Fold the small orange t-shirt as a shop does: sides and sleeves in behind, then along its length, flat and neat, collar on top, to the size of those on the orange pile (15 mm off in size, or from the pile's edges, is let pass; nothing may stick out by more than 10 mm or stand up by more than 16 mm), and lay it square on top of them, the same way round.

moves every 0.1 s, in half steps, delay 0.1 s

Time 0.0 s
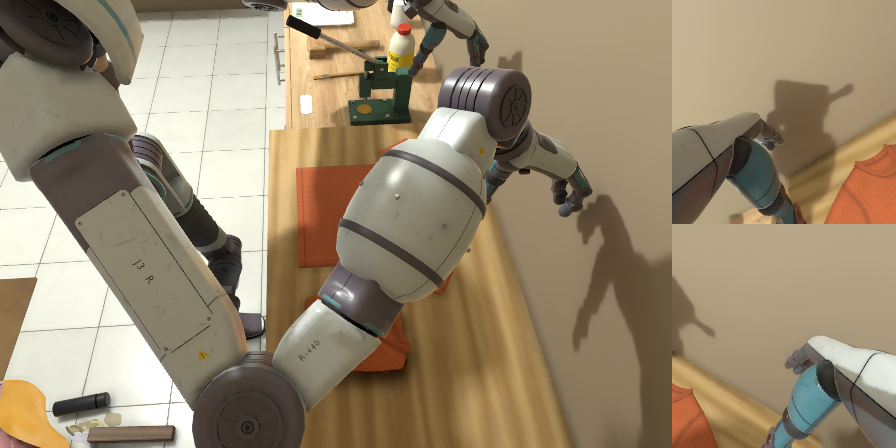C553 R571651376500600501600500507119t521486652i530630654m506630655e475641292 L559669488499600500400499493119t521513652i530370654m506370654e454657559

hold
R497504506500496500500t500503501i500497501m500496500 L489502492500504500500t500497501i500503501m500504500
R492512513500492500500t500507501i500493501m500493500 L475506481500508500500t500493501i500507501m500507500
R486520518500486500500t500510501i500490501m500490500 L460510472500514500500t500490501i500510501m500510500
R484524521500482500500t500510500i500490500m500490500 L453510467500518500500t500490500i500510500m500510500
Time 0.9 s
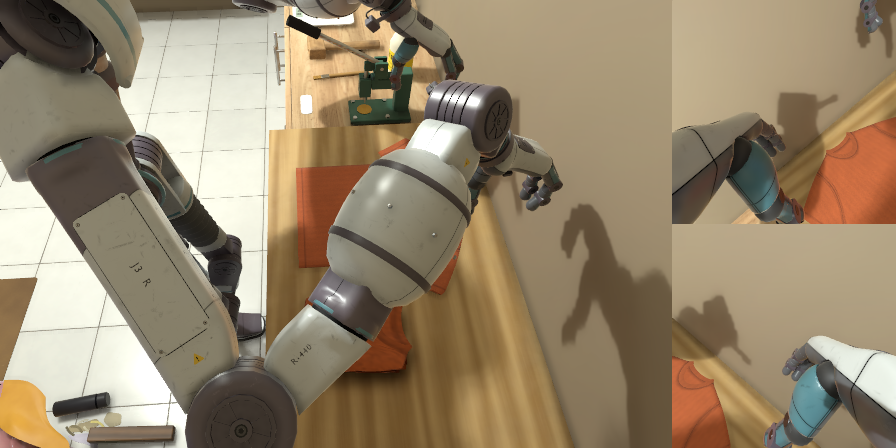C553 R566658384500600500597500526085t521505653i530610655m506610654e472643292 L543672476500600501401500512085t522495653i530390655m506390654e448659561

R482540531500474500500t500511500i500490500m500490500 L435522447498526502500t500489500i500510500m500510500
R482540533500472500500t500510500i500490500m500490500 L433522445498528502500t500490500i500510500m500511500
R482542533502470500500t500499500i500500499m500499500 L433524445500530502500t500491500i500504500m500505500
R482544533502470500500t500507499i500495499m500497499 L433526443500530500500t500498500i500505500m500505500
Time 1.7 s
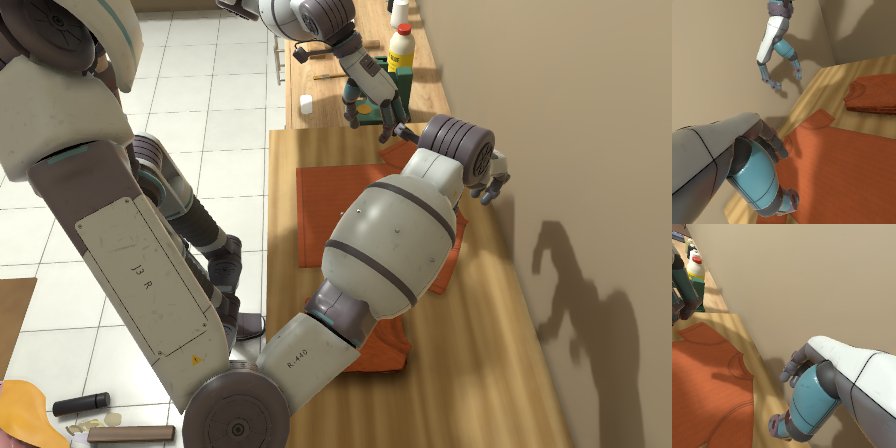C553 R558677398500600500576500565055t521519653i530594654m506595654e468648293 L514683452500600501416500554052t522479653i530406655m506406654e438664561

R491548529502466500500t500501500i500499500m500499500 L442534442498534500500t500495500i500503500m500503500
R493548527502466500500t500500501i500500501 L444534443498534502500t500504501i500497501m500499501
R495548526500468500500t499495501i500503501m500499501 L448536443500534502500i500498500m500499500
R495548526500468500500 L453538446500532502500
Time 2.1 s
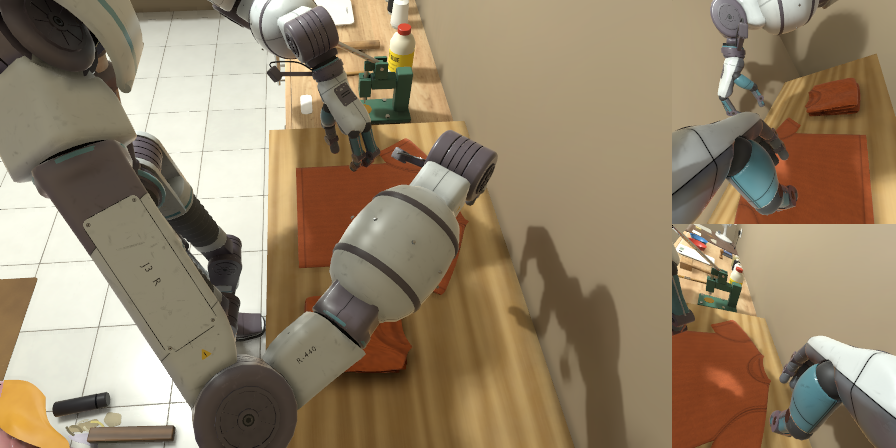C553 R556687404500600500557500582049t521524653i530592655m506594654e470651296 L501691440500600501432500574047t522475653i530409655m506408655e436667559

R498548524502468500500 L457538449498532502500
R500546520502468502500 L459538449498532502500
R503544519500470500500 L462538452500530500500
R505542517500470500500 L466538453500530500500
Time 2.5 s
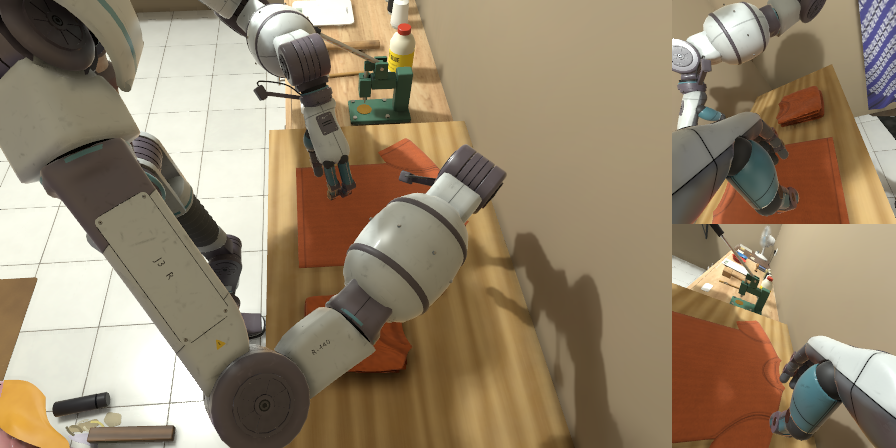C553 R556698409500600500535500594050t521522653i530593655m506593655e472653301 L492699428500600501452500588050t522477653i530407655m506407654e438671554

R505542517500472500500 L470536456498528502500
R505540515500474500500 L473534460498526502500
R506538513500476500500 L478534463498526500500
R506534511500476500500 L480532466500524500500
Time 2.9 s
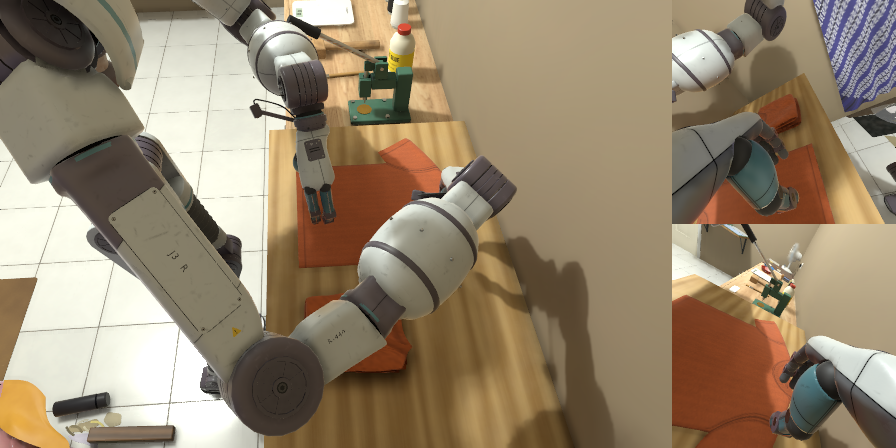C553 R557707413500600500515500599050t521522653i530593655m506593655e476656306 L485707419500600500471500596050t522477653i530407655m506407654e440674549

R506532509500478500500 L484530468500522502500
R509528508500482500500 L487528471500520502500
R509526506500484500500 L490524478498516500500
R505522507500486500500 L490520480498514500500
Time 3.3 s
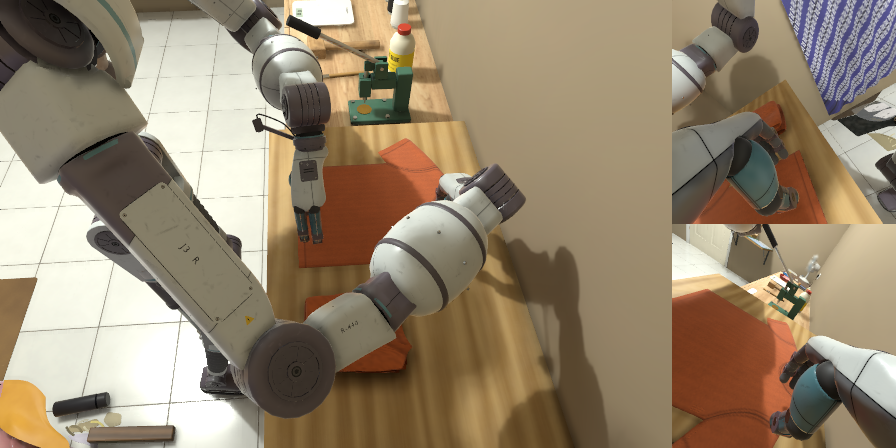C553 R559713415500600500499500600050t521522653i530593655m506593655e480657312 L482714412500600501487500599050t522477653i530407655m506407654e444675544

R503514505498490500500 L492514486500510500500
hold
hold
hold
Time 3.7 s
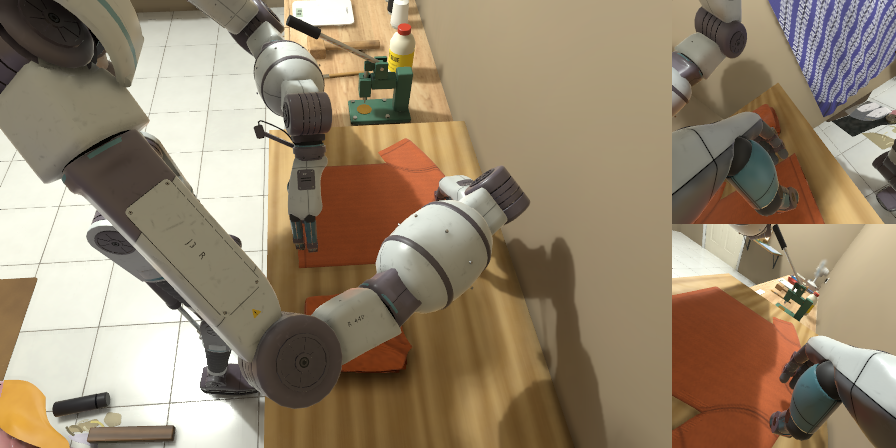C553 R559716416500600500493500600050t521522653i530593655m506593655e482658315 L480716410500600500493500600050t522477653i530407655m506407654e446676542

hold
R502500500 L502500500 B499500500
R506500501 L506500501 B498500500
R508500501 L508500500 B496500500
R510500500 L510500500 B495500500
R512500500 L512500500 B493500500
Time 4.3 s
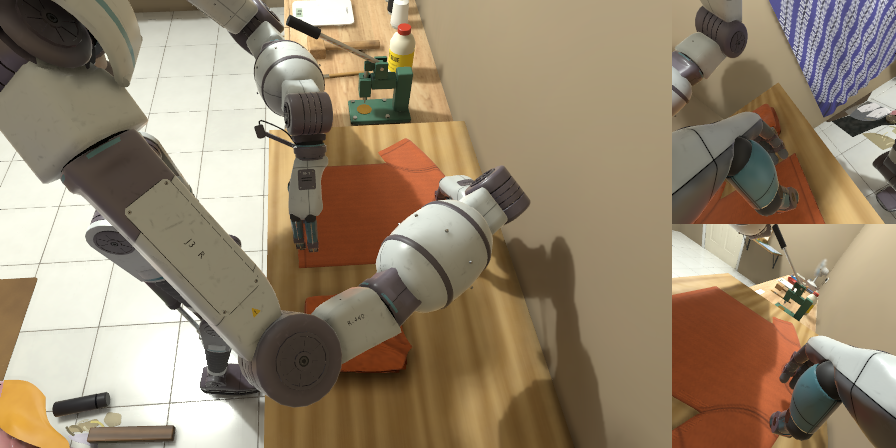C553 R560716416500600500493500600050t521522653i530593655m506593655e481658316 L481716410500600500493500600050t522477653i530407655m506407654e445676542

R514500501 L514500501 B492500500
R516500501 L518500501 B491500500
R520500500 L520498502 B490500500
R524500502 L524498502 B488500500
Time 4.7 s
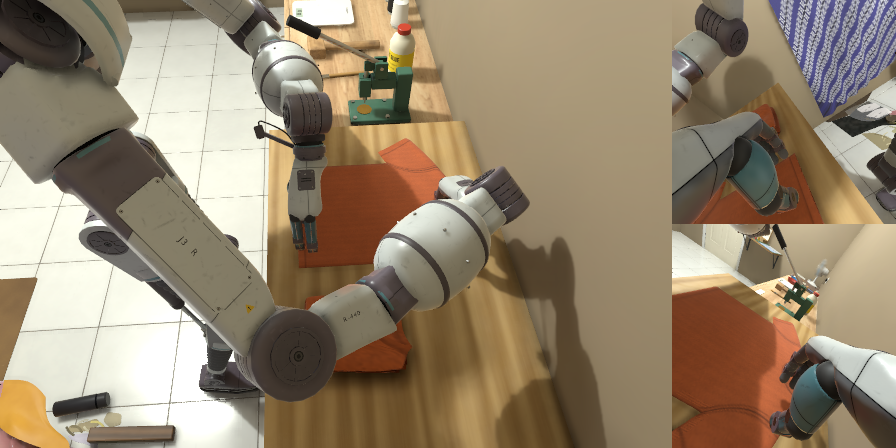C553 R559716416500600500493500600050t521522653i530593655m506593655e480658317 L480716410500600500493500600050t522477653i530407655m506407654e444675541

R526500503 L526500503 B487500500
R526498503500500500500 L526500503 B486500500
R526498501 L526500501 B486500500
R528500501 L528500501 B485500500
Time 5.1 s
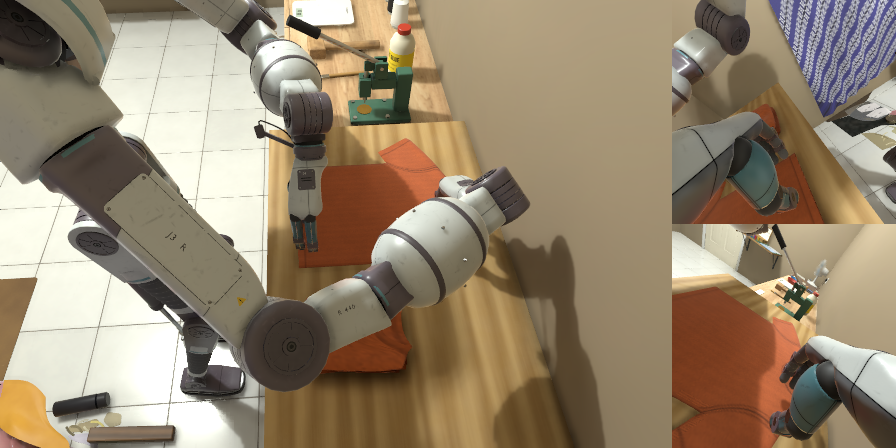C553 R560716416500600500493500600050t521522653i530593655m506593655e477657321 L480716410500600500493500600050t522477653i530407655m506407654e441674541

R532502502 L532500502 B484500499
R532500502 L532500502 B484500499
R532500502 L530500502 B484500500
R532500504 L532500502 B484500500
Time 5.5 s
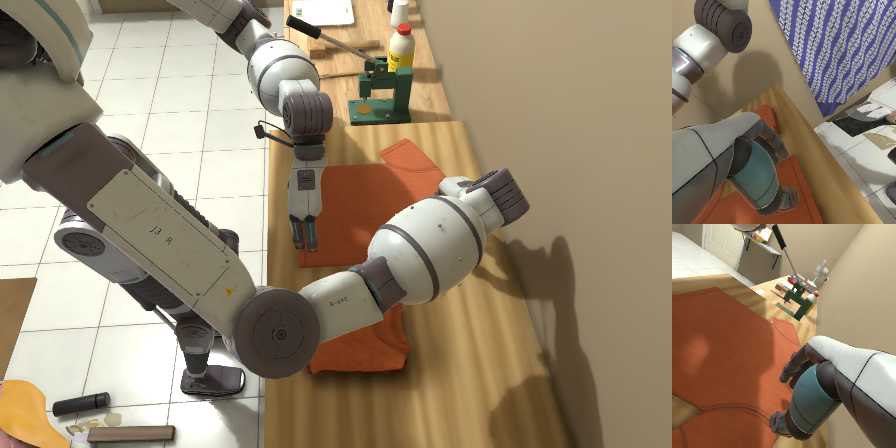C553 R559716415500600500493500600050t521522653i530593655m506593655e474656324 L480716410500600500493500600050t522477653i530407655m506407654e438673539

R532500504 L534500504 B483500500
R532498502 L534500504 B483500500
R532500502e523486521 L530500502 B484500500
R532498502 L532498502 B484500500
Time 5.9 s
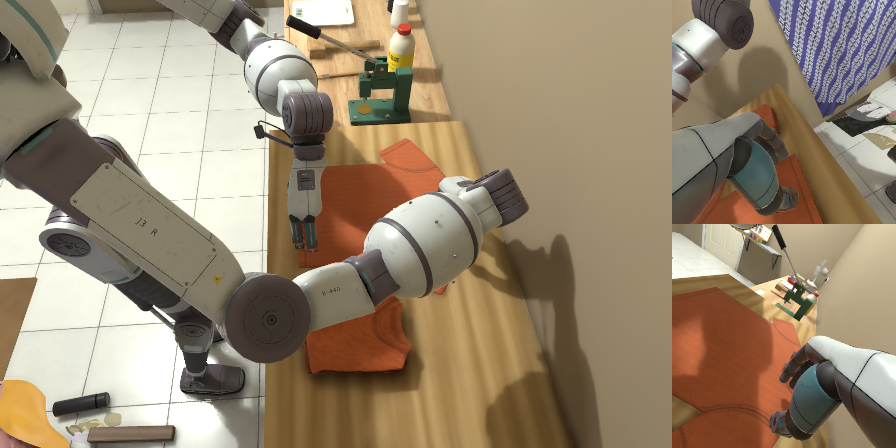C553 R559716416500600500493500600050t521522653i530593655m506593655e471655329 L480716410500600500493500600050t522477653i530407655m506407654e434672537

R532500502 L532498502 B484500500
R528502503 L530500502 B485500500
R528498501 L526502503 B486500500
R526500501 L526500503 B487500500
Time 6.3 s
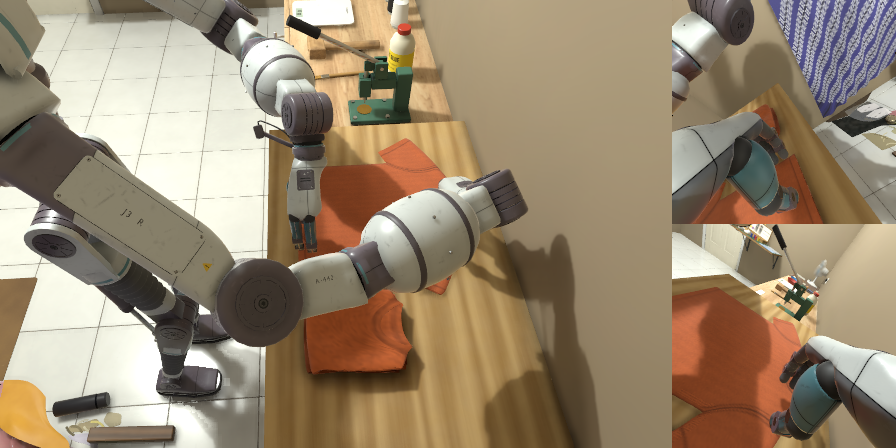C553 R559716415500600500493500600050t521522653i530593655m506593655e469652334 L480716410500600500493500600050t522477653i530407655m506407654e430671536

R524502502 L524500502 B487500500
R524500502 L522500502 B488500500
R522498502 L520500502 B490500500
R518500501 L518500501 B491500500
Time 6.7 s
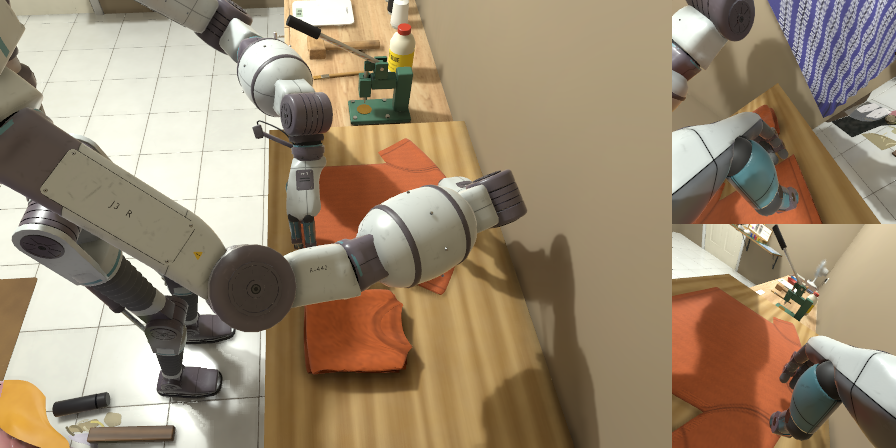C553 R559716415500600500493500600050t521522653i530593655m506593655e467650338 L480716410500600500493500600050t522477653i530407655m506407654e427670534

R514502501 L516500501 B492500499
R512500500 L514500501 B494500499
R510500500 L510500500 B495500500
R508500501 L508500499 B496500501
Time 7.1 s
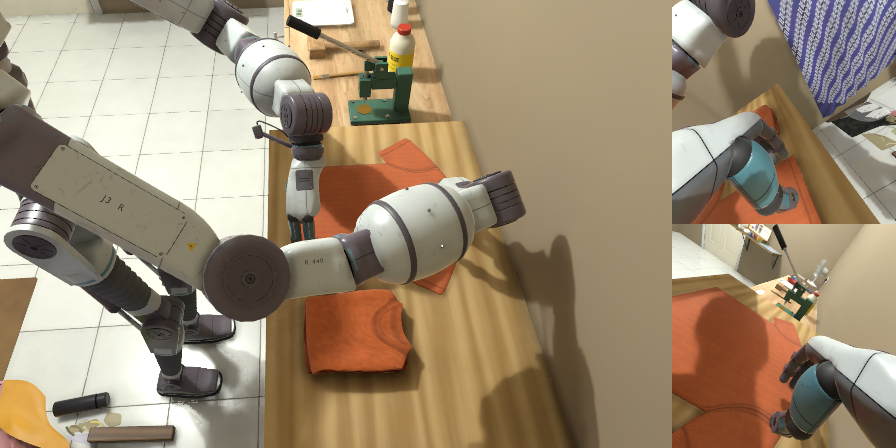C553 R559716415500600500493500600050t521522653i530593655m506593655e465649341 L480716410500600500493500600050t522477653i530407655m506407654e425669533

hold
R502500500
hold
hold
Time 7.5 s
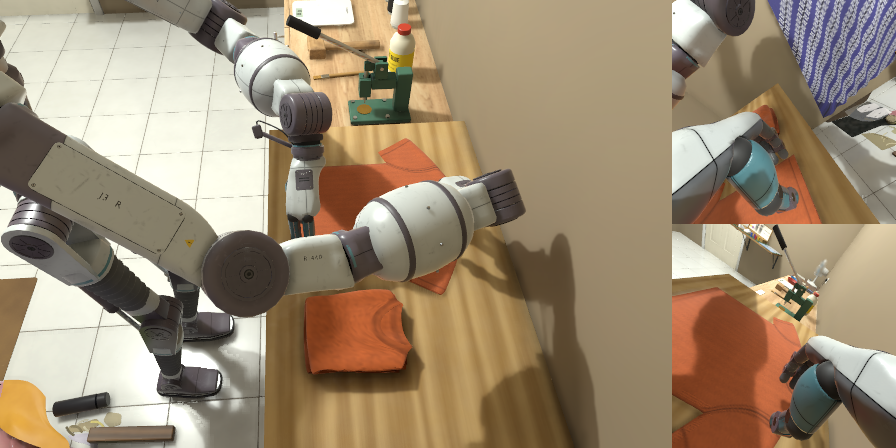C553 R559716415500600500493500600050t521522653i530593655m506593655e465648342 L480716410500600500493500600050t522477653i530407655m506407654e425669533

hold
hold
R500500500t500501500i500499500 L500502500t500499500
R502506502 L500506502
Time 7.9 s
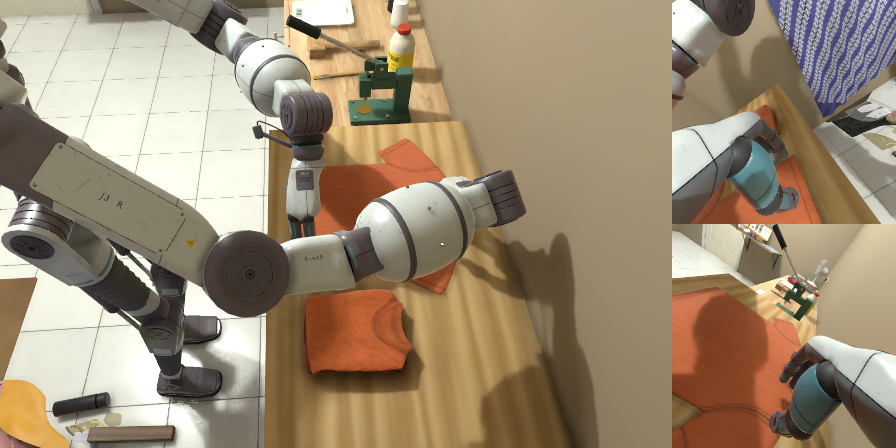C553 R559716415500600500493500600050t521522653i530593655m506593655e465648342 L480716410500600500493500600050t522477653i530407655m506407654e425669533

R502510502 L500510502
R502512502 L502510502
R504510503 L502510502
R503510505 L500512502
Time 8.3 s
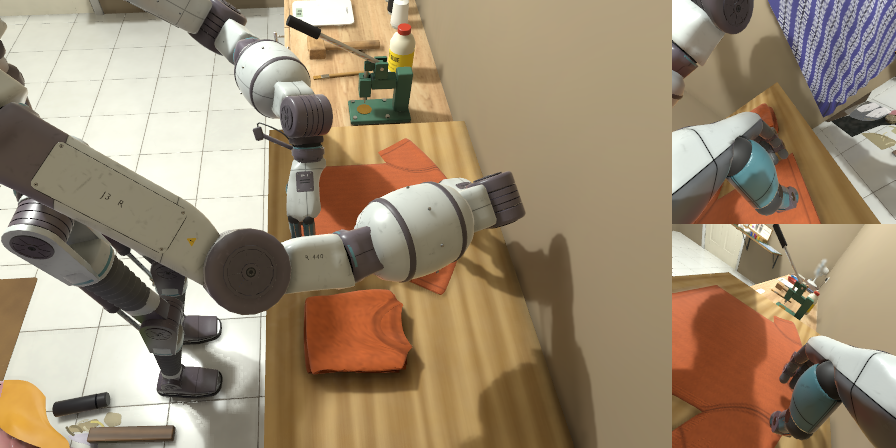C553 R559718416500600500493500600049t521523653i530592655m506593655e465649343 L480718410500600500493500600049t522476653i530407655m506407654e424669533

R503510505 L499512504
R501510504 L499512504
R504510503 L500510502
R504512503 L500510502
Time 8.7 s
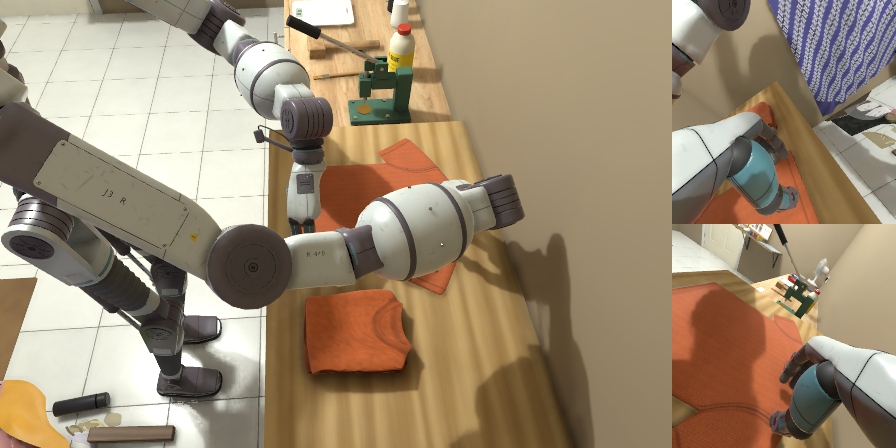C553 R560720417500600500493500600049t521523653i530592655m506593655e465649345 L480720411500600500493500600049t522476653i530407655m506407654e423670533

R504510503 L500512502
R502510502 L500512502
R502510502 L500510502
R500508500 L500508500
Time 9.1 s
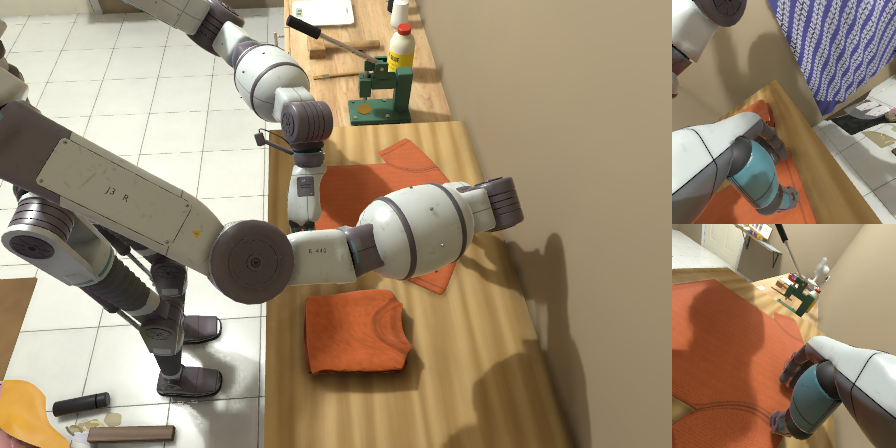C553 R560722417500600500493500600049t521523653i530592655m506593655e466649347 L480722411500600500493500600049t522476653i530407655m506407654e422670533

R500506500 L500506500
R500506500 L500506500
R500506502 L500506500
R500506500 L500506500
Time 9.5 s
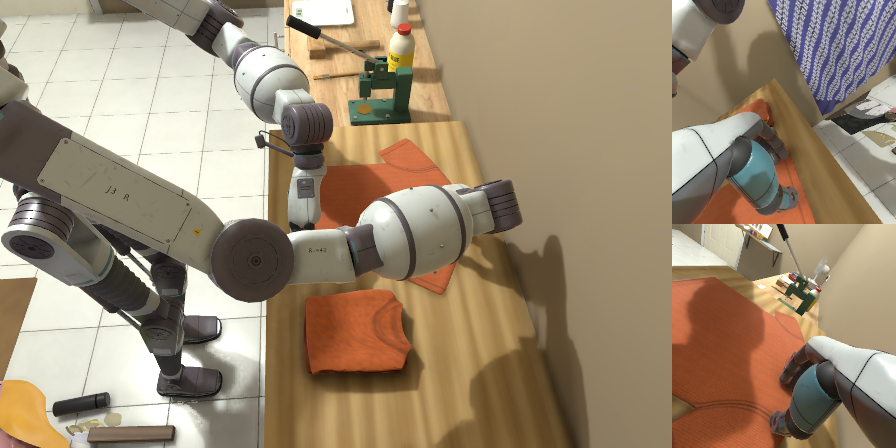C553 R560724417500600500493500600049t521523653i530592655m506593655e466649348 L480724411500600500493500600049t522476653i530407655m506407654e422671533

R500508500 L502506500
R500510500i500501500 L500508500
R500500500 L500498500
hold
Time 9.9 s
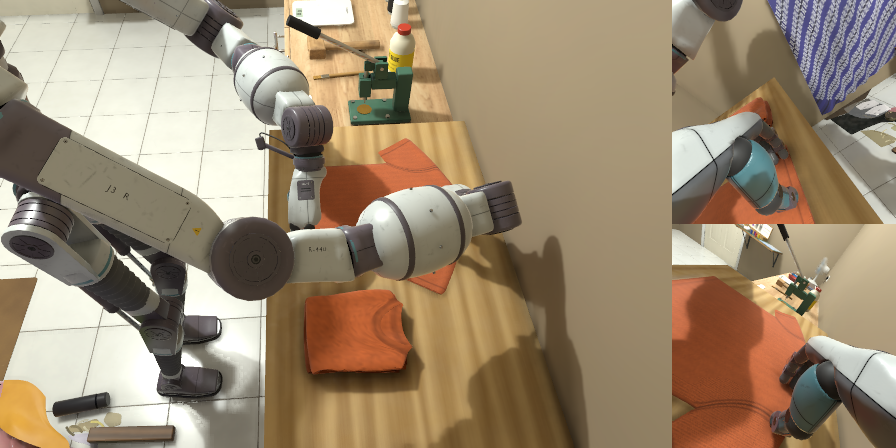C553 R560724417500600500493500600048t521523653i530592655m506592654e466649349 L480725411500600500493500600049t522476653i530407655m506407654e422671533

hold
hold
hold
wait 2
R500504500 L502504500
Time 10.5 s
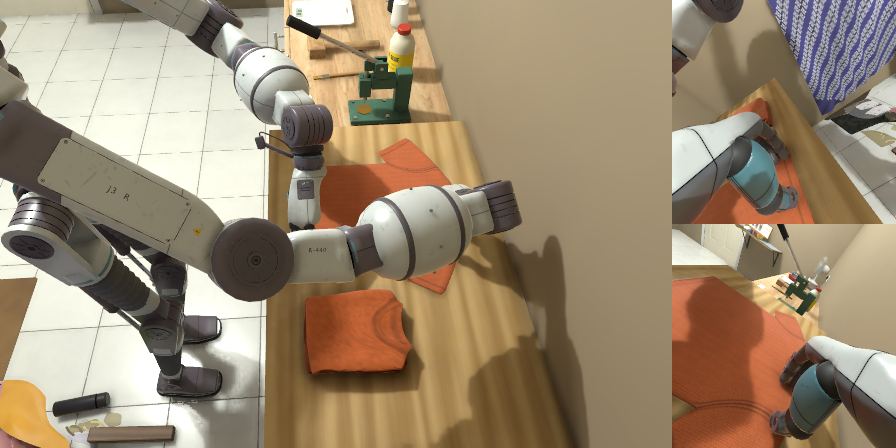C553 R560724417500600500493500600049t521523653i530592655m506592655e466650349 L480725411500600500493500600049t522476653i530407655m506407654e422671533

R500506500 L500506500
Ri500501499 L500508500
L500506500
R500506498 L500506500
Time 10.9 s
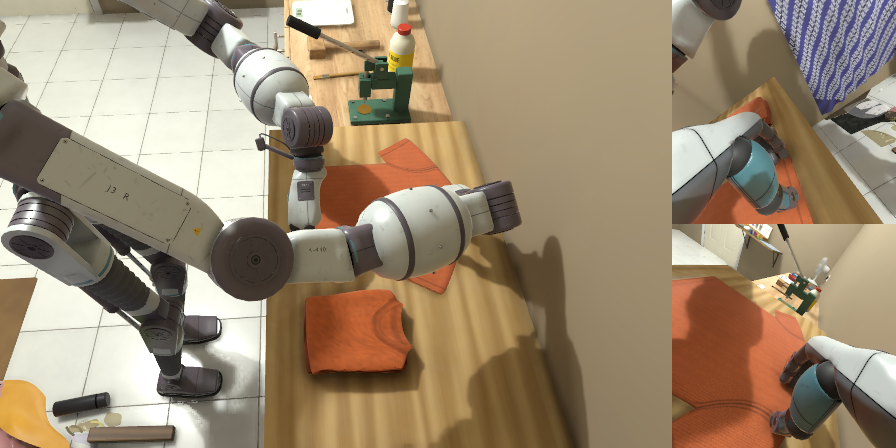C553 R560724417500600500493500600049t521523653i530592654m506592654e466650349 L480726411500600500493500600049t522476653i530407655m506407654e422671533

L502508500t500501500
L502506500
R500508500i500500501
hold
Lt499501500
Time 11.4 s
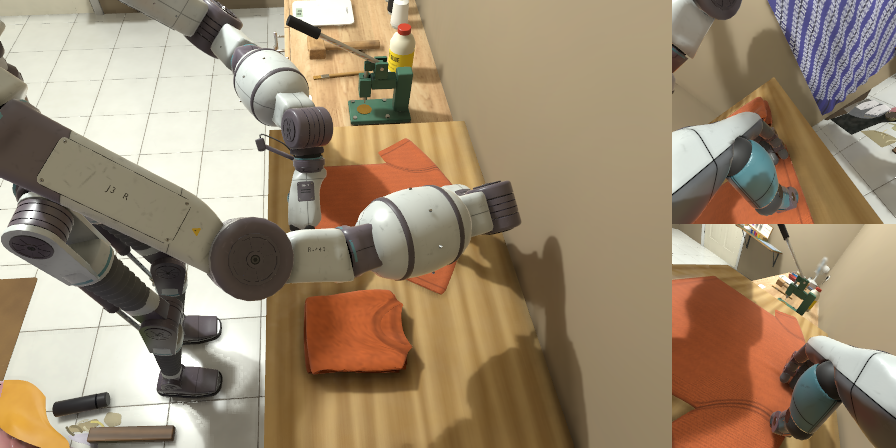C553 R560724417500600500493500600049t521523653i530592654m506592654e466650349 L480726411500600500493500600049t522477653i530407654m506407654e421671533

Rt501501500
hold
Ri501501500m499501500
hold
R500506498t500503500i500499500m500499500 Lt500499500
Rt501508499i500495500m501498500 Lt500493499i500504500m500502500
Rt501514498i500491499m501496500 Lt501486498i500508499m500504499
Rt501515497i500490498m500495499 L502504500t501482497i500512498m500506499
Rt501515497i500489498m500493499 Lt502480495i500514497m500508498
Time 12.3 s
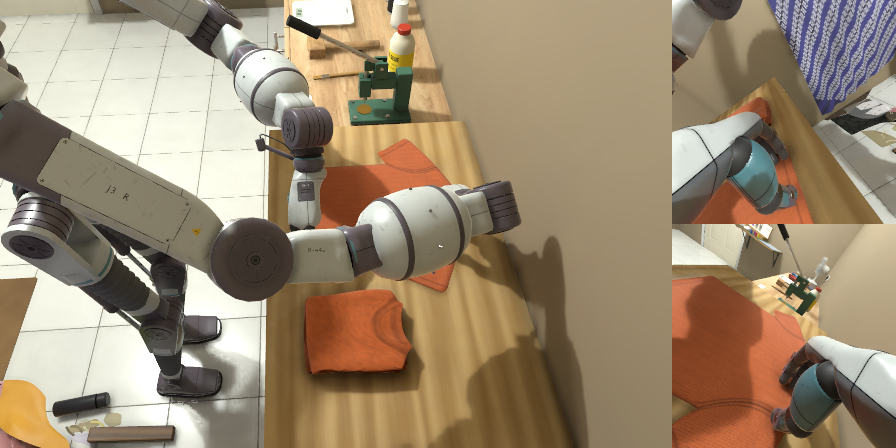C553 R560724418500600500493500600042t522528653i530590654m506591654e466650349 L480726411500600500493500600044t521473653i530409654m506408654e421671533

Rt500507499i500494499 L500504500t501488497m500506499
Rt500500501i500498501 Lt500498500i500503500m500504500
R500504498t499496502i500501501m500499501 L500504500t499505502i500498501m500501501
R500506500t499495502 Lt499507503i500497502
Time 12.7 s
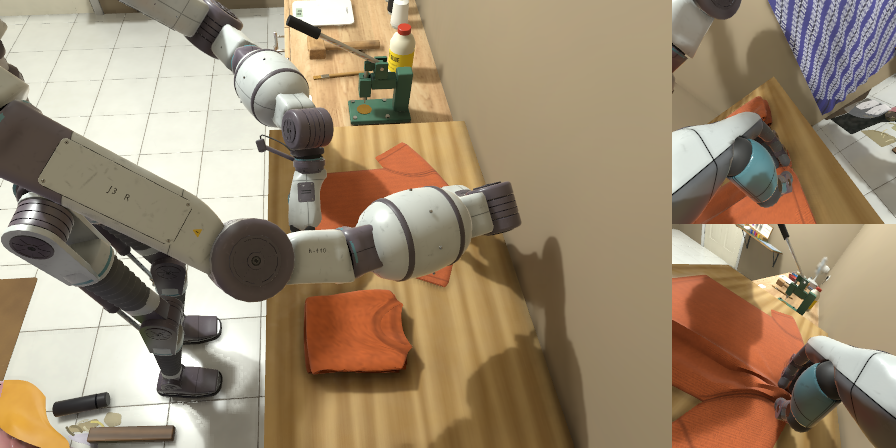C553 R560725417500600500493500600018t522542651i530579653m506583653e466650349 L480726411500600500493500600013t523454649i530423652m506417652e421671533

Rm500499501 L500506500t499506502m500500501
R500508498t500497501i500501501 Lt499505502i500497502
Rt500497501 L500508502
R500510498t500496501i500502501 Lt500504501m500500501
Rt500494501i500504501m500502501 Lt500506501i500495501m500499501
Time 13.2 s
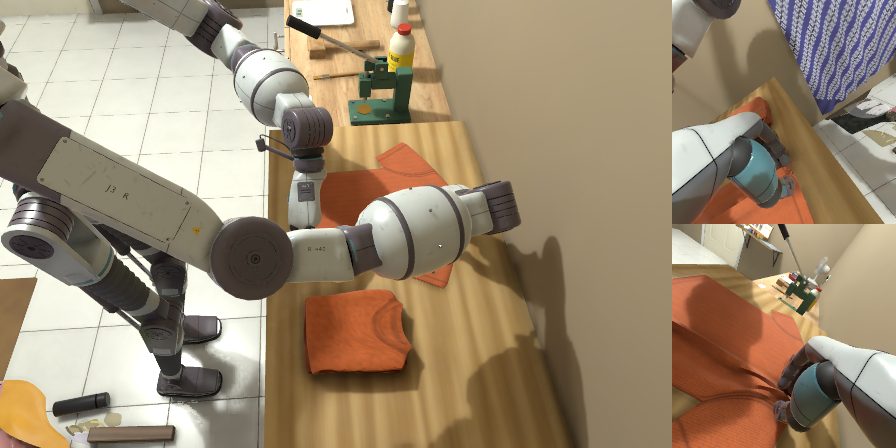C553 R560725417500600500493500600022t522539652i530580654m506582654e466650349 L480726411500600500493500600021t522461652i529422654m506417654e421671533

R500508498t500492501i500506501m500504501 L500508500t500508501i500493501m500497501
Rt500492501 Lt500508501i500492501m500496500
Rt500493501i500506501m500504501 Lt500508501i500493501
R502506498t500494501i500505500m500504501 L502506500t500507501i501494501m500497501
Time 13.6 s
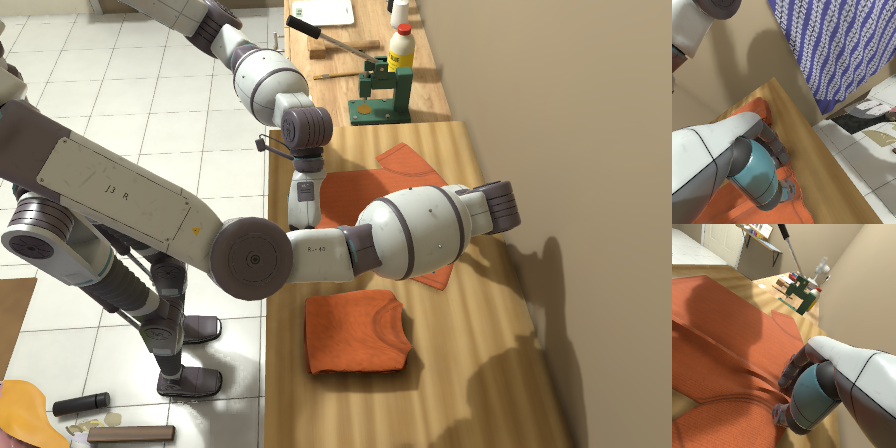C553 R560725417500600500493500600030t522533653i530583655m506584654e466650349 L480726411500600500493500600030t521467653i529417654m506415654e421671533

Rt500495501i500505500 Lt500506501i501494501
Rt500495500i500504500
Rt500501500i500501500m500501500 L502506502t500499500i500499500
Rt500508499i500496500m500498500 Lt501492499i500504499m500502499
Rt501516497i500491498m500496499 Lt501486497i499508498m500505498
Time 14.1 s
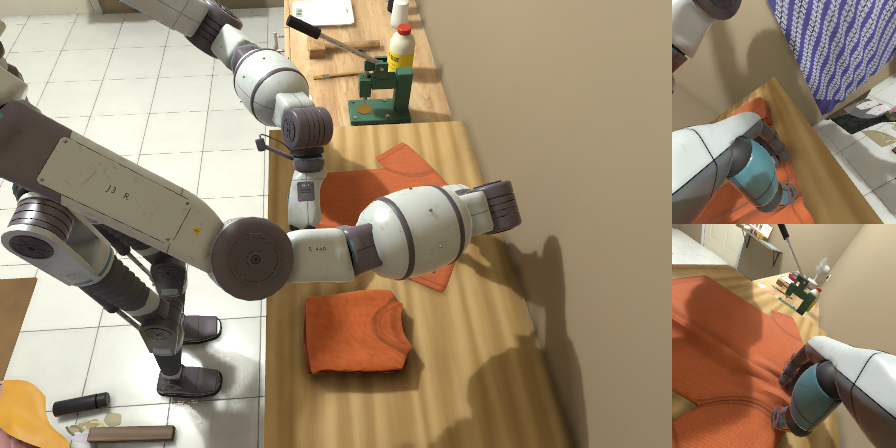C553 R560724417500600500493500600037t521529653i530587654m506586654e466650349 L480726411500600500493500600037t521471653i530413654m506413655e422671533

Rt502522494i500486497m500493498 Lt502481495i499512497m500506498
Rt502523493i500485496m500492498 L500504500t502478493i500514497m500508498
Rt501514496 L500504500t502483494i500511497
R500504500t500504499i500496499m500497500 Lt501491498i500507499m500505499
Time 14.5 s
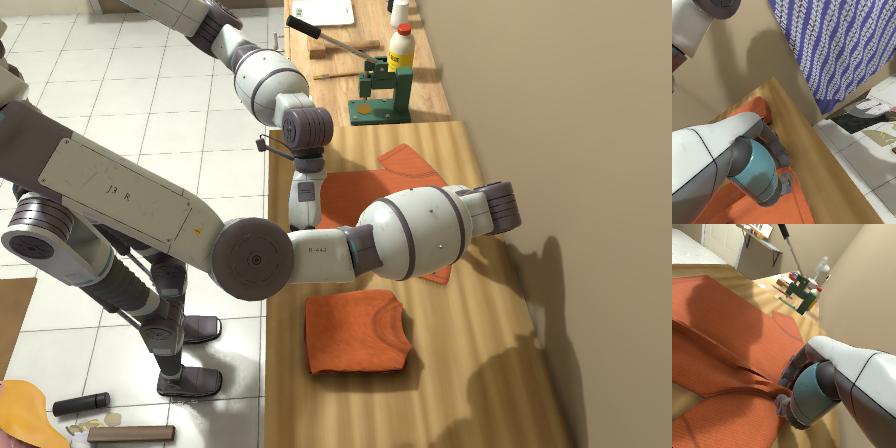C553 R561725417500600500493500600004t523551648i530574652m506579652e466650349 L480726411500600500493500600008t523451649i529426651m506420652e421671533

R498506500t499499501i500499500m500499501 L498506500t500498501i500503500
Rt499496502i500500501m500500501 Lt499503502i500501501m500500501
R500508500t499494503i500501502m500501502 Lt499504502i500500501m500500502
Rt499494502i500502501 L500508500t499505502i500499501
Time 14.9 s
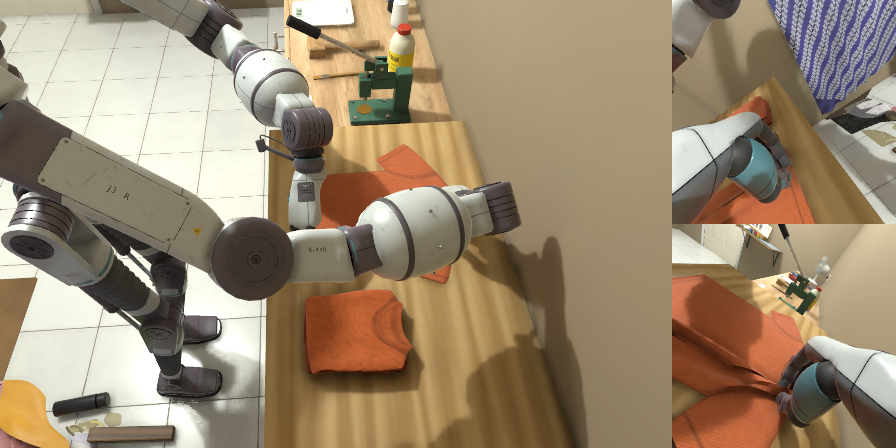C553 R560725417500600500493500600003t523551649i530574652m506576652e466650349 L480726411500600500493500600003t523449649i530428652m506424652e421671533

R500510498t499495502i500503501 Lt500505502i500498501
Rt500495502 Lt500505502i500497502m500499501
Rt500494502i500504501m500503501 Lt500507502i500495502m500498501
R500510498t500491502i500505501 Lt500509502i500493502m500497501
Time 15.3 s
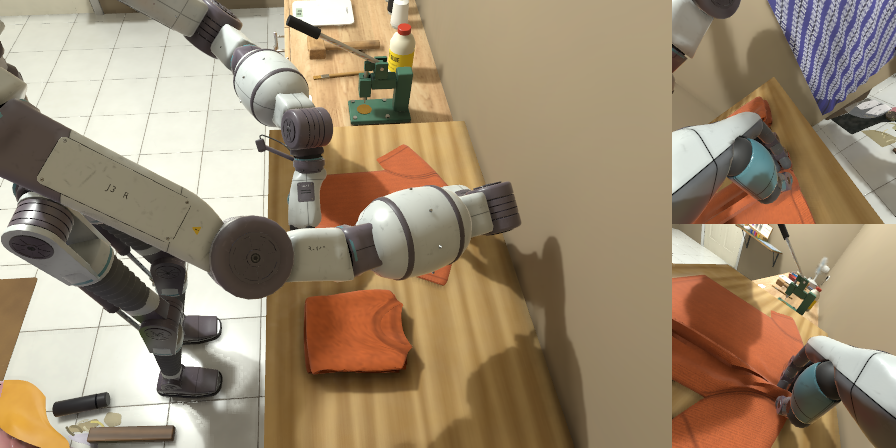C553 R560725418500600500493500600008t522547651i530574653m506576653e466650350 L480726411500600500493500600007t522454651i529428653m506424653e421671532

R500508498t500490502m500504502 Lt500509502m500496501
Rt500490502i500504502 L500508502t500509502i501493502
R500508498t500491502i500504502m499503502 L502508502t500508501i501493501
Rt500497501i500500501m499500501 L502508500t500505501i501496501m500501501
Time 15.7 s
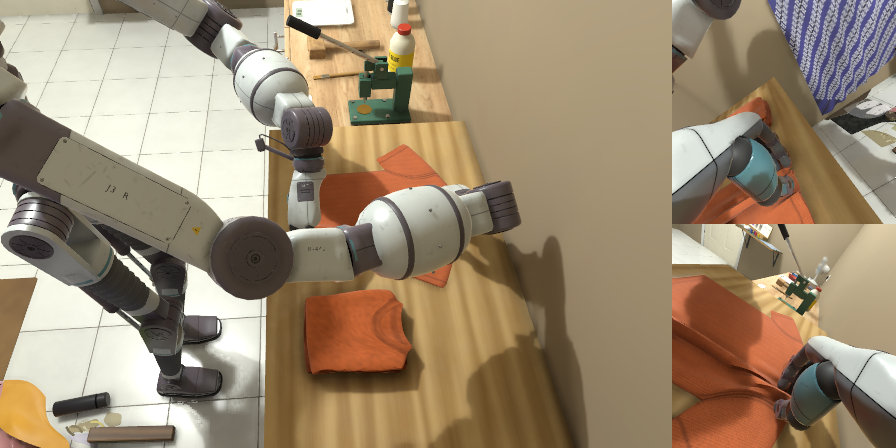C553 R560725418500600500493500600018t522540653i530578654m506578654e466650349 L480726411500600500493500600018t521461653i530423654m506421654e421671533

R500508498t500504500i500499500m500499500 L502506500i500497501
Rt501509498i500496498m500498499 Lt500497500i500501500m500500499
Rt501510498i500495498m500497499 Lt501490498i500506499m500502499
R500506500t501512497i500493498m500496499 Lt502482495i499511497m500505498
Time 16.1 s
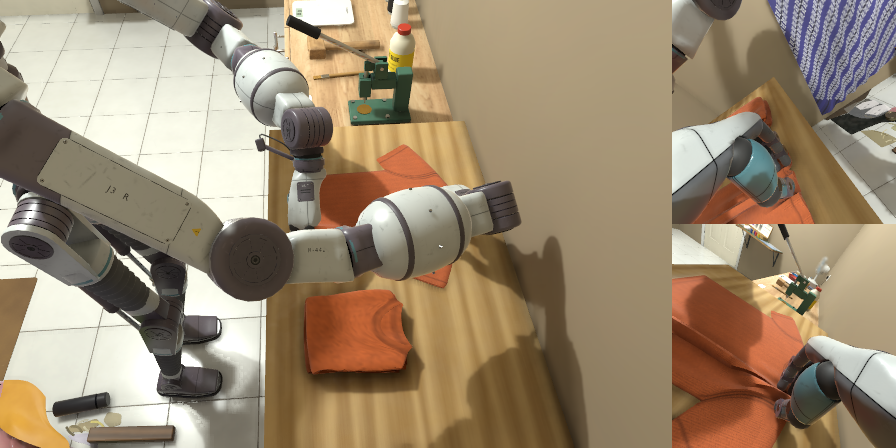C553 R560725417500600500493500600012t522544652i530575653m506577654e466650349 L480726411500600500493500600019t521461653i530423654m506422654e422671532

Rt501515495i500491497m500495498 Lt503476491i499515494m500508497
Rt502519492i500488496m500494498 Lt502478492i499514495m500508497
Rt502518492i500487495m500494498
R500506500t502517493i499488496 L500504500t502482493i500513495m500504499
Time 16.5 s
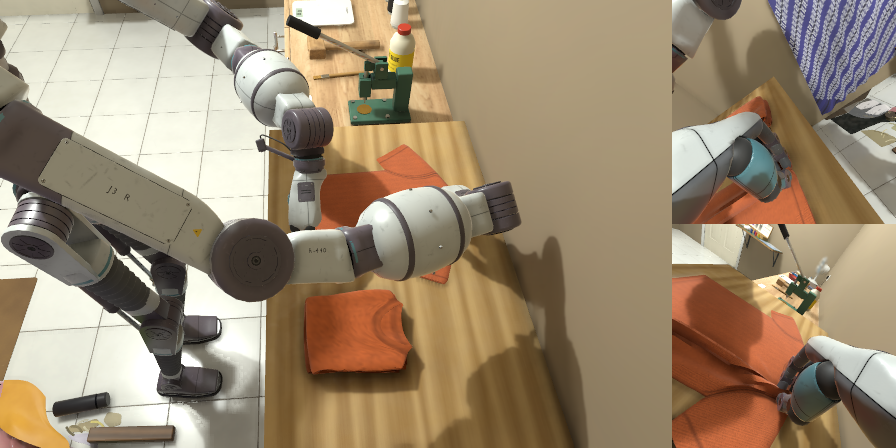C553 R560725417500600500493500600000t522552650i530571653m506571652e466650349 L480726411500600500493500600000t522449650i529429653m506429651e421672533

R500508500t502515494 L500508500i500514495m500504499
Rt502514495m501497500 Lt502485494i500513496m500503500
Rt502512496i500490497m501498500 Lt501488496i500511497m500502500
R500510498t501510497i500491498 Lt501490497i500509497m500501500
Rt501508498i500493498m500499500 Lt500493498i500507498
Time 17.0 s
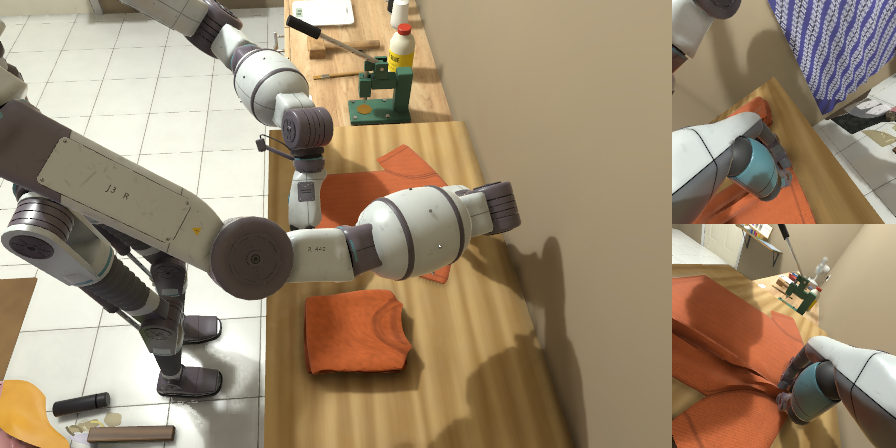C553 R560725417500600500493500600000t522552650i530571653m506570652e466650349 L480726411500600500493500600000t522449651i529430653m506431652e421671532

R500510500t502514495i500488496m500497499 Lt501489496i500509497m500502500
Lt501488496i500510497
R500508498t503520491i499485494m500495498 Lt502480492i500515494m501505498
Rt503522491i499484494m500494498 Lt503478491i500517494m501505498
L500506502t503477490i499517493m500505497
Ri500483494 Li499517493m500505498
R500506500t503523490i499482493m500494497 Lt503476490m500506498
Li500518493
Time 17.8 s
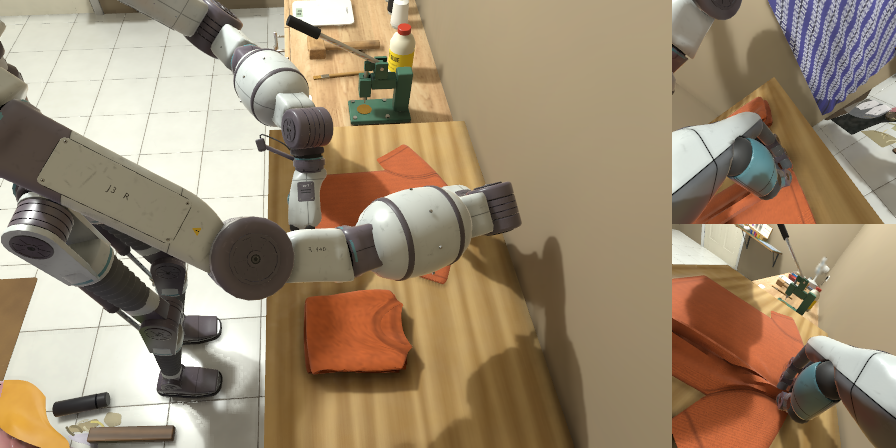C553 R560725417500600500493500600000t522552651i530571654m506568653e466650349 L480726411500600500493500600000t522449651i530430654m506432652e421671533

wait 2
Lt503476489i499519492
Lm501506497
hold
R502504498 L498504502
R502498500 L498498502m500506497
R502490500 L500490502
R502482500 L502482502
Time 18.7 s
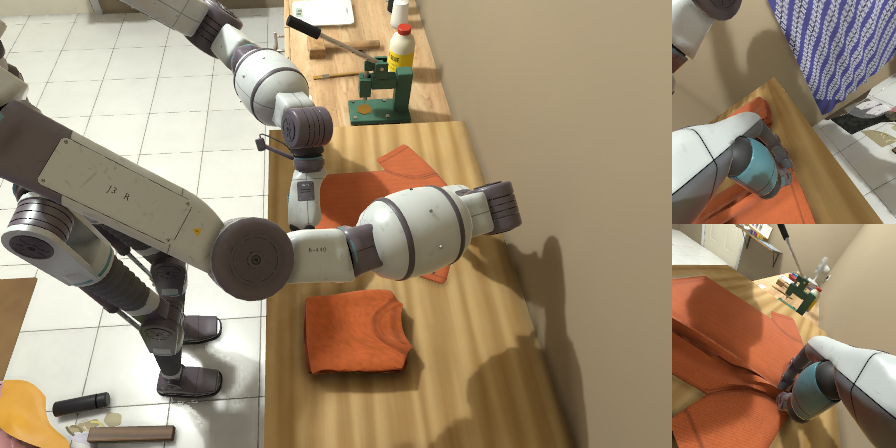C553 R560725417500600500493500600000t521552651i529571654m505568652e466650349 L480726411500600500493500600000t522449651i531431654m507433653e421671533

R500476502 L500478502
R497478506 L497478504
R499478508 L497476507
R500476510 L498476510
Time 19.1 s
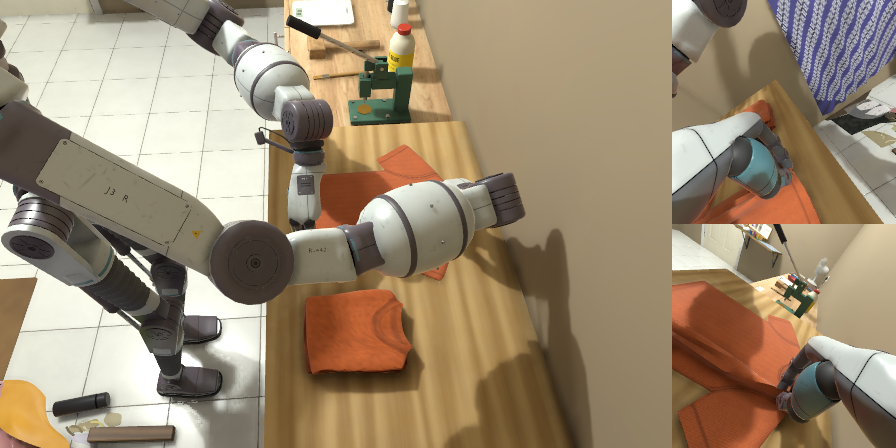C553 R561720418500600500493500600000t521552651i529571654m505568652e466649347 L480722412500600500493500600000t522449651i531431654m506433653e422670534

R500476510 L498476510500500502500
R500480510 L496478509
R500480512 L496478511
R500480512 L497480514
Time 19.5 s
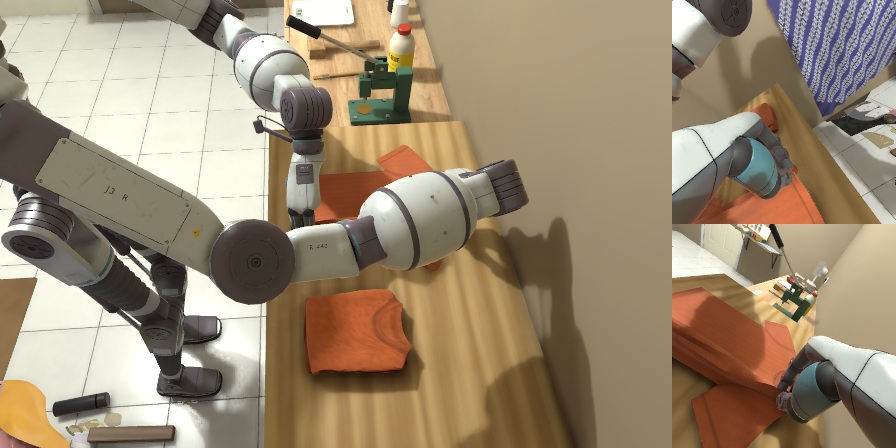C553 R561714420500600500493500600000t521552651i529571654m505568652e467648347 L480715414500600500493500600000t522449651i531431654m506433653e423668536

R500484512 L498484512
R502488511 L498488510
R500494508 L499492508
hold
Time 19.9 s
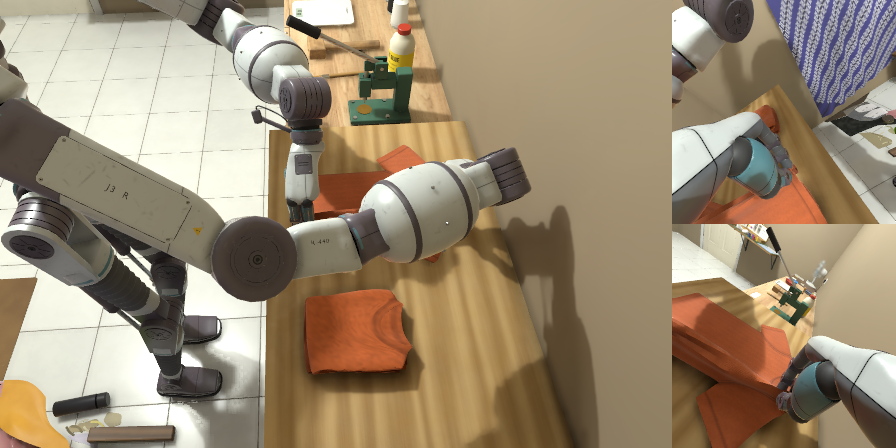C553 R561710423500600500493500600000t521552651i529571654m505568652e467647347 L479712417500600500493500600000t522449651i531431654m506433653e423666539

hold
R500502500
R500500500
R500498502 L500498502
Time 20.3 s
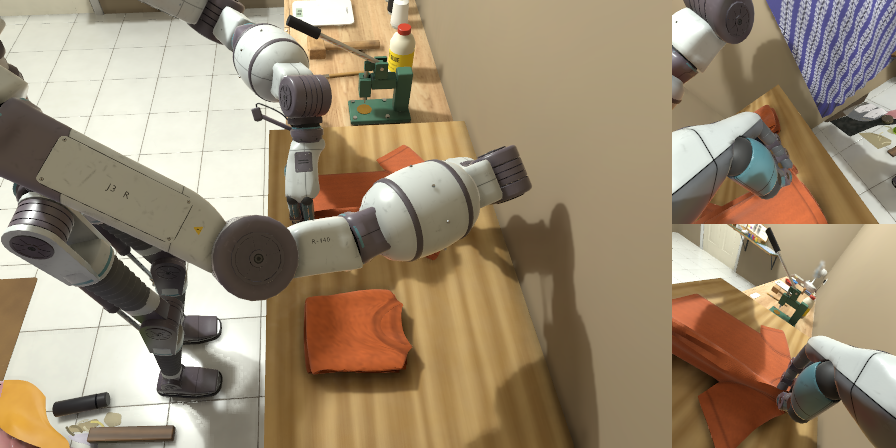C553 R561710423500600500493500600000t521552651i529571654m505568652e467646347 L479711417500600500493500600000t522449651i531431654m506433653e423666539

R499494508 L499494508
R499488514 L498488512
R499484518 L497484516
R499482518 L496480520
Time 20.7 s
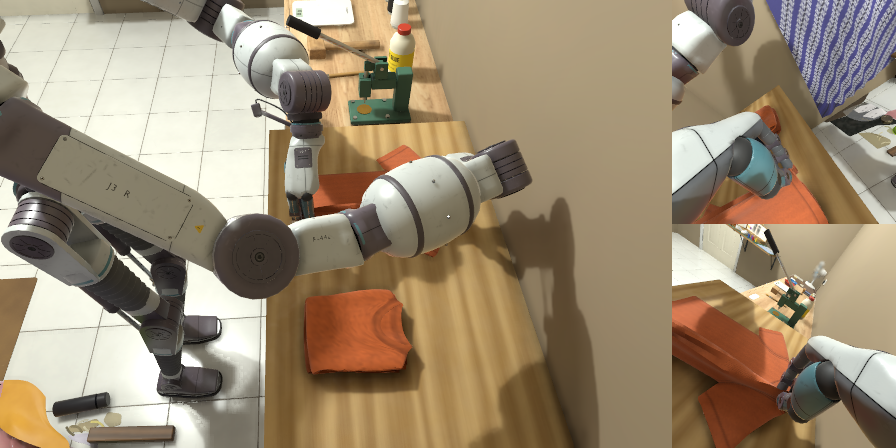C553 R561707425500600500493500600000t521552651i529571654m505568652e468646348 L479709419500600500493500600000t522449651i531431654m506433653e423665540

R498480520 L498480522
R500476524 L498478524
R499474526 L498474524
R499474526 L497474526
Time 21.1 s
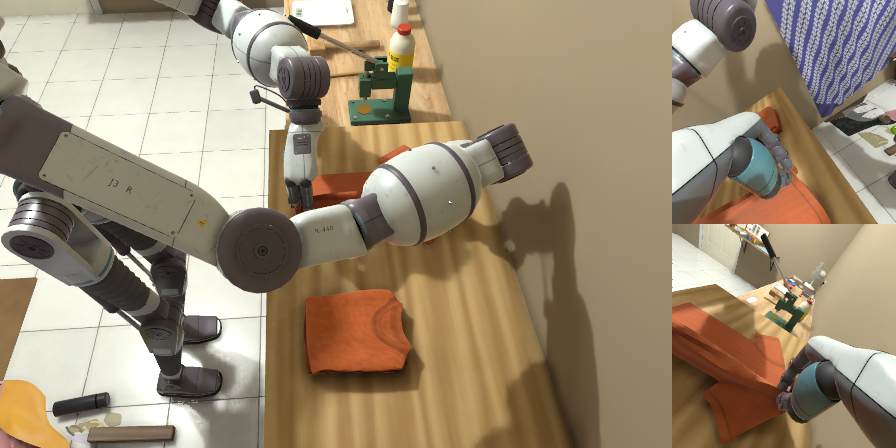C553 R560703430500600500493500600000t521552651i529571654m505568652e469645349 L478704424500600500493500600000t522449651i531431654m506433653e422662545

R499474526 L497472526
R497474526e511484508 L497472526
R499472526e511484508 L497474526
R500472524 L498474524
